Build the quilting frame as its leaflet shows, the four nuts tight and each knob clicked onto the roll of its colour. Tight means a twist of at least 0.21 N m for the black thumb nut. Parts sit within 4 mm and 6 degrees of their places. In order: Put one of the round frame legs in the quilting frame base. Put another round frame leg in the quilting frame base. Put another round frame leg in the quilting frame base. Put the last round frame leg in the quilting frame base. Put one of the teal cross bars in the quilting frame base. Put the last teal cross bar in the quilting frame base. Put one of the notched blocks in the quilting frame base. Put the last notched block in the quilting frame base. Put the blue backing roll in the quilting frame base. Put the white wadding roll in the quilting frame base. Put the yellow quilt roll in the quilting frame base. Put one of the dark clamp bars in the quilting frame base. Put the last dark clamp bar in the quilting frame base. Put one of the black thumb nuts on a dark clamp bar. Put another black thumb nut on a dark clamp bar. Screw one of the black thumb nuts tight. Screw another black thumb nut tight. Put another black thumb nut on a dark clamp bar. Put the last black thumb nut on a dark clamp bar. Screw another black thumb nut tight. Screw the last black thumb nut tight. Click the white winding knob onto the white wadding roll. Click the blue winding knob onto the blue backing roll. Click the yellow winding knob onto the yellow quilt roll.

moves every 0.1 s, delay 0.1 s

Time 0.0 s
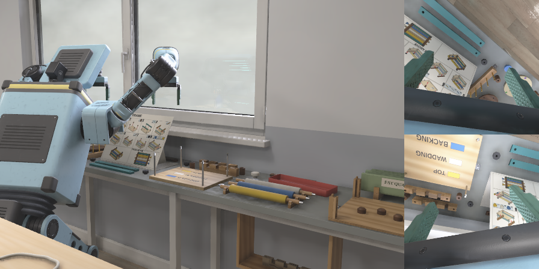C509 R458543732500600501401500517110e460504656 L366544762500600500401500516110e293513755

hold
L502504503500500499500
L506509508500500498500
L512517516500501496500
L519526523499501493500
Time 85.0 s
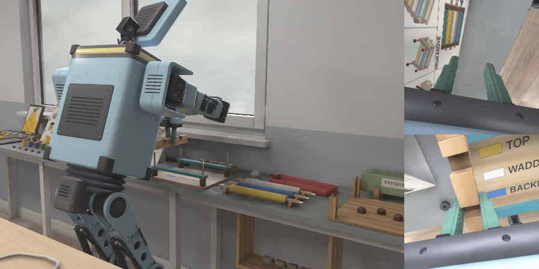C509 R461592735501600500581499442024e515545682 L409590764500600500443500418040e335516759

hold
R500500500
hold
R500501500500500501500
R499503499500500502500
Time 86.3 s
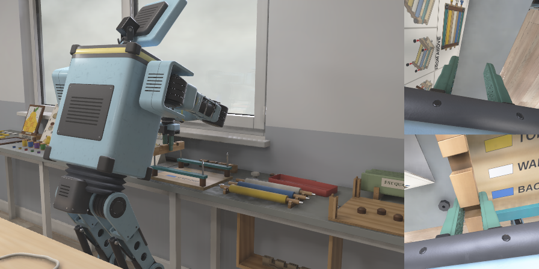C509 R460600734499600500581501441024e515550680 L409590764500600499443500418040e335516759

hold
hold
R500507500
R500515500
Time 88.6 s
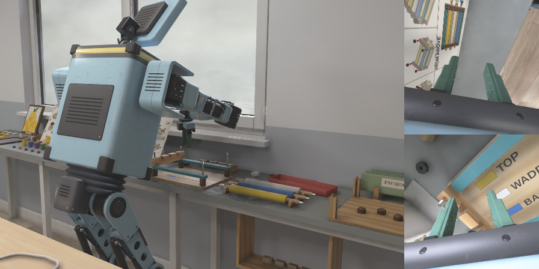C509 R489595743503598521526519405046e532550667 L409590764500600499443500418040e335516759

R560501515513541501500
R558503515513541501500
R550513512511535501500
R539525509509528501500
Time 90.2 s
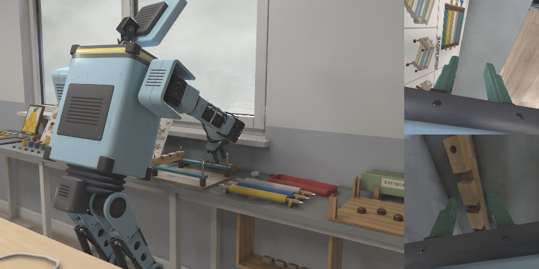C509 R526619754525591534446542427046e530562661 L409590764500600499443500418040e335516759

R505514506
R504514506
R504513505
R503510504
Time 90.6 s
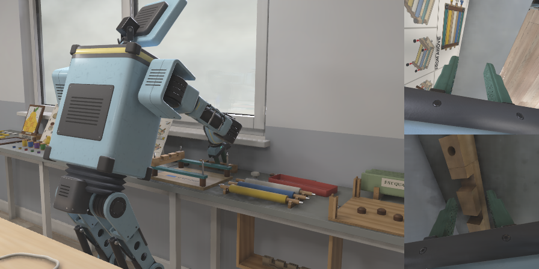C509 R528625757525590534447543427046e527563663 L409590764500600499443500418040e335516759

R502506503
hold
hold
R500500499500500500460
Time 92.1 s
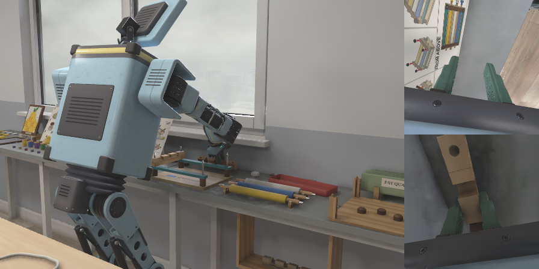C509 R526620754525591534447542426024e529562661 L409590764500600499443500418040e335516759

R489474484
R489474484500499500500
R491471488499497500500e512488494
R495466491498493500500
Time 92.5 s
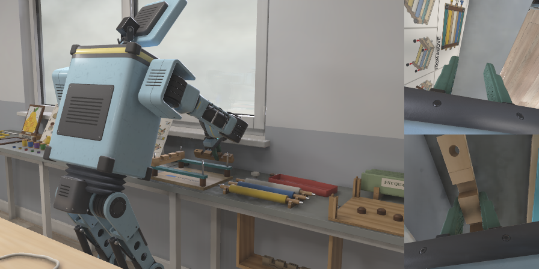C509 R521608748525591534449542425024e534559657 L409590764500600499443500418040e335516759

R497463486495486500500
R498465477493479499500
R499475468490468498500
R499487460487459498500
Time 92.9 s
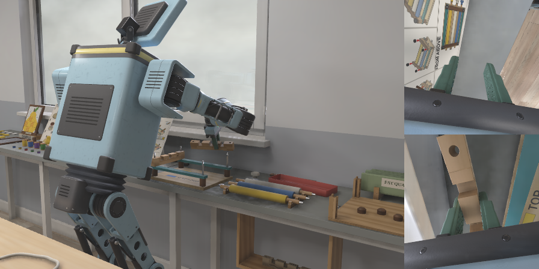C509 R520595741518593533470537412024e540553653 L409590764500600499443500418040e335516759

R499493453485456498500
R500495448485455498500
R500495447485454498500
R500496449485455498500
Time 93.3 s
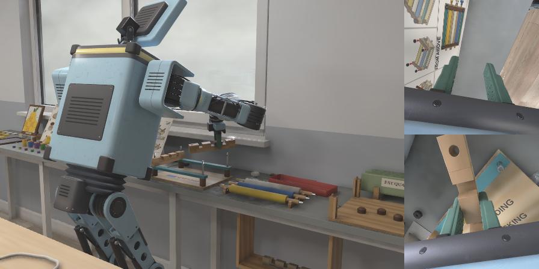C509 R520592719504598519535516408024e549546641 L409590764500600499443500418040e335516759

R501498456486459499500
R501501465488465499500
R501504475493479499500
R501506484
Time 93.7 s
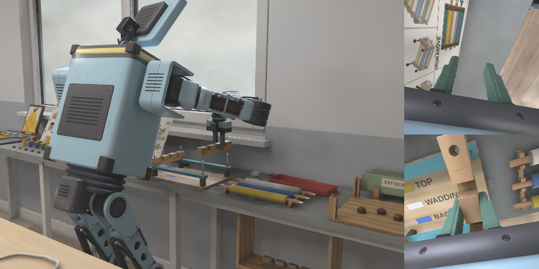C509 R520592702501600502580501440024e553542632 L409590764500600499443500418040e335516759

R500505492
hold
R500500500
hold
hold
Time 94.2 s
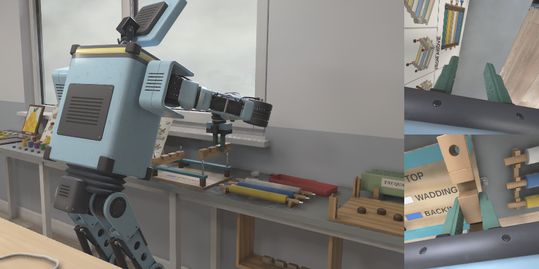C509 R521593699501600501581500441024e554542629 L409590764500600499443500418040e335516759

R501501501499500501500
R501504501
R500507501
R500509500
R500510500
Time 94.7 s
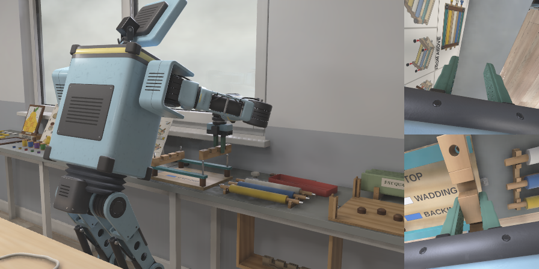C509 R521595699500600500581500441024e553543629 L409590764500600499443500418040e335516759

R500510500e500500500
R500509500
R500508500
R500505500
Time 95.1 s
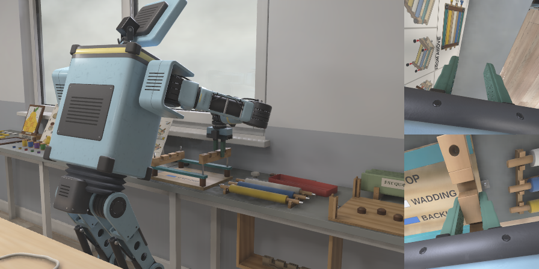C509 R521600699500600500581500441024e553544629 L409590764500600499443500418040e335516759

hold
hold
R500507500
R499516500
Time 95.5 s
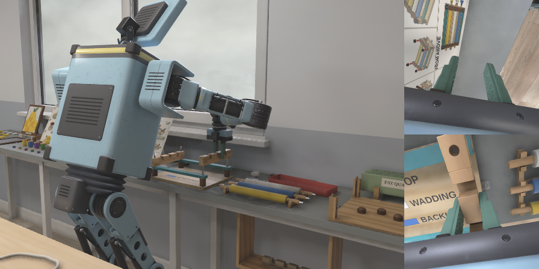C509 R521601699500600501581500441024e553544629 L409590764500600500443500418040e335516759

R499520500
R500519500
R500515500
R500511500500499499512
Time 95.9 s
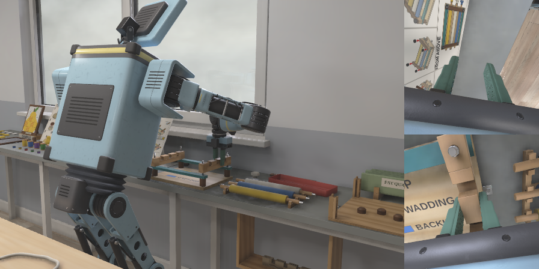C509 R521610699500600500581500441024e552548629 L409590764500600499443500418040e335516759

hold
hold
R500500500
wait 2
R500491500
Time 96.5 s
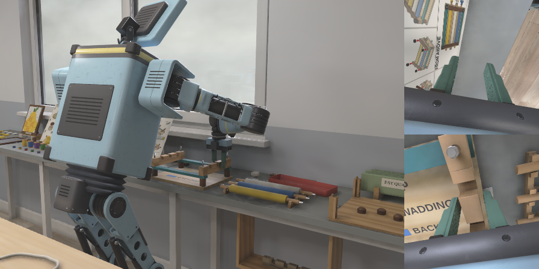C509 R521612700501600500581499442036e551549629 L409590764500600499443500418040e335516759

R501480498500501500512
R507468493500504500500
R514463485500509500500
R524471474499525501500
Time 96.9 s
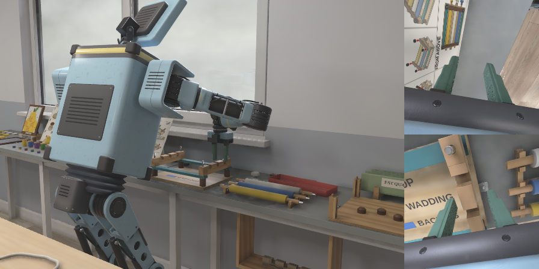C509 R523601697501600500579499438048e553545628 L409590764500600499443500418040e335516759

R532483464499541501500
R539493457500548500500
R542498453500549500500
R543500451500549500500
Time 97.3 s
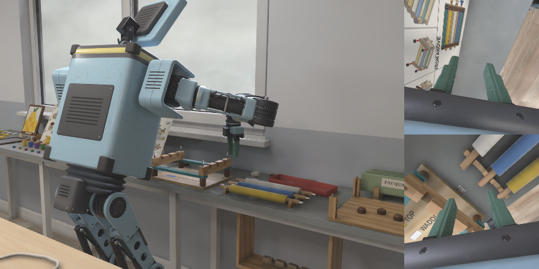C509 R540595678500600500520500402048e556537603 L409590764500600499443500418040e335516759

R542501453500549500500
R538507457499549500500
R533515463499546500500
R524528473500529500500
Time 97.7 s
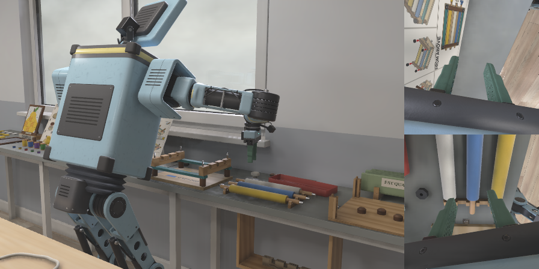C509 R557598659499600500449499414048e552530584 L409590764500600499443500418040e335516759

R515537484500510500500
R507533493
R502522498
R499511500e501500503
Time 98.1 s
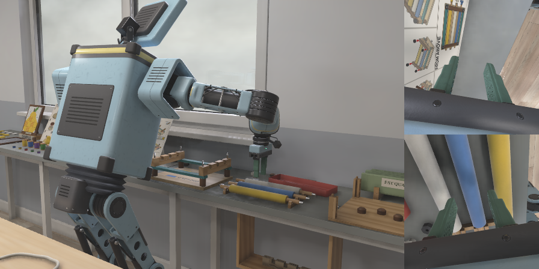C509 R561611655499600500441499419048e551532582 L409590764500600499443500418040e335516759

hold
hold
hold
R505506497
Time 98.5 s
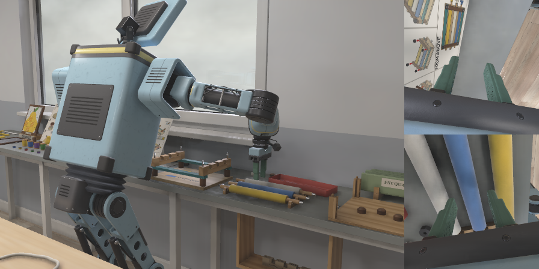C509 R561612655499600500441499419048e551532583 L409590764500600499443500418040e335516759

R510511495500500499500
R513516494
R513518494
R508519496
